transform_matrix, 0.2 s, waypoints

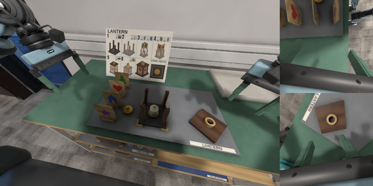R 454 -282 176, 0 0 -100, 68 73 0, 60. L 452 310 187, -6 -30 -95, -96 28 -3, 110. Base. Head 10 46. Camera 223 14 411, 68 12 -73, 17 -99 0
right matrix: -0.731 0.682 -0.003 0.454 0.682 0.731 -0.002 -0.282 0.001 -0.004 -1.000 0.176; gripper: 0.060
left matrix: -0.278 -0.959 -0.056 0.452 -0.911 0.282 -0.300 0.310 0.303 -0.032 -0.952 0.187; gripper: 0.110
base: 0.000 0.000 0.000
head: 0.173 0.811

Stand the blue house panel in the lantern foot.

right matrix: -0.731 0.682 -0.004 0.454 0.682 0.731 -0.001 -0.282 0.002 -0.004 -1.000 0.177
left matrix: -0.202 -0.978 -0.043 0.463 -0.953 0.207 -0.221 0.294 0.225 -0.003 -0.974 0.194
